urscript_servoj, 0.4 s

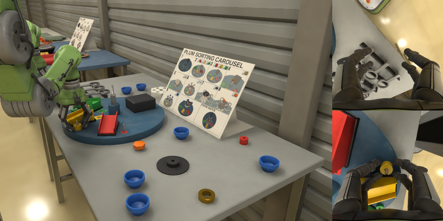R joints -60 -19 36 86 134 128 14, 247 92 46, 0 0 -100, -100 0 0, 27, tips 18 -22 147, 18 20 146, -18 20 146, -18 -20 146. L joints 70 -28 46 93 123 144 12, 184 483 103, 0 0 -100, -75 66 0, 72, tips 18 44 146, 18 -44 147, -18 -44 146, -18 44 147. Torso joints 791. Base. Camera 54 -868 489, 48 79 -39, 85 -52 0
servoj([-1.0428, -0.3333, 0.6231, 1.4960, 2.3467, 2.2370, 0.2465]) # right
rq_move(201) # right
set_thumb([0.018, -0.022, 0.147]) # right
set_index([0.018, 0.020, 0.146]) # right
set_middle([-0.018, 0.020, 0.146]) # right
set_ring([-0.018, -0.020, 0.146]) # right
servoj([1.2200, -0.4944, 0.7990, 1.6284, 2.1456, 2.5113, 0.2049]) # left
rq_move(110) # left
set_thumb([0.018, 0.044, 0.146]) # left
set_index([0.018, -0.044, 0.147]) # left
set_middle([-0.018, -0.044, 0.146]) # left
set_ring([-0.018, 0.044, 0.147]) # left
set_torso([0.791])
set_base([0.000, 0.000, 0.0000])

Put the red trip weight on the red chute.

servoj([-1.0430, -0.3470, 0.6581, 1.5045, 2.3140, 2.2873, 0.2144]) # right
rq_move(185) # right
set_thumb([0.018, -0.025, 0.147]) # right
set_index([0.018, 0.025, 0.146]) # right
set_middle([-0.018, 0.025, 0.146]) # right
set_ring([-0.018, -0.025, 0.147]) # right
set_thumb([0.018, 0.045, 0.146]) # left
set_index([0.018, -0.043, 0.147]) # left
set_middle([-0.018, -0.045, 0.146]) # left
set_ring([-0.018, 0.045, 0.147]) # left
set_base([0.000, 0.000, 0.0001])
